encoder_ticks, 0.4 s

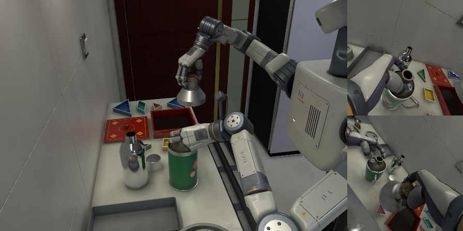R joints 143 83 -113 123 -80 76 -159, 432 -315 330, 0 0 -100, 93 37 0, 42, tips 15 17 124, 24 74 125, 6 74 125, -10 43 56, -22 42 51. L joints 58 17 -68 121 14 -77 124, 501 -127 220, 22 -81 -54, -96 -27 0, 47, tips 15 -18 124, 24 -79 125, 6 -81 125, -10 -40 65, -21 -39 59. Torso joints 638. Base. Camera 637 697 750, -11 -87 -48, -99 15 -4
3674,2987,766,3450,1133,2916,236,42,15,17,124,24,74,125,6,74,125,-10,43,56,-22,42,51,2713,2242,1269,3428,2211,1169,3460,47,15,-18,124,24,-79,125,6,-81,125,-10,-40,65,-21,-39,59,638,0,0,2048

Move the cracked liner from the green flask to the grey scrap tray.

3675,2987,766,3450,1133,2916,237,27,18,45,117,22,60,122,6,60,121,-11,42,56,-21,41,52,2713,2242,1269,3429,2211,1168,3460,39,15,-20,125,24,-73,126,6,-74,125,-10,-40,66,-21,-39,60,638,0,0,2048
